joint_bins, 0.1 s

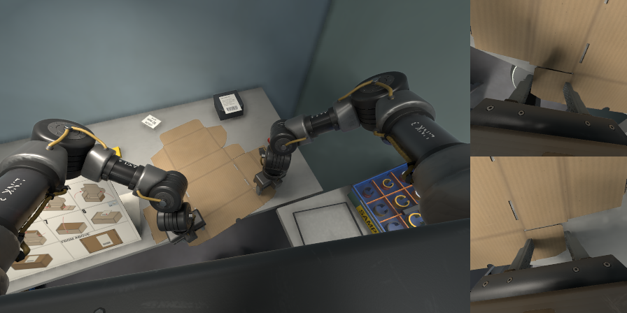R joints 73 22 -122 95 -50 -17 -43, 429 -178 14, -1 4 -100, 41 -91 -5, 61. L joints 68 11 -127 112 -55 -36 31, 301 109 14, 2 -5 -100, 41 -91 5, 61. Torso joints 893. Base. Head -9 57. Camera 119 -10 756, 53 -8 -84, -15 -99 0

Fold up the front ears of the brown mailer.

127 131 128 133 128 123 135 138 126 129 132 128 125 127 121 138 128 128 128 128 128 128
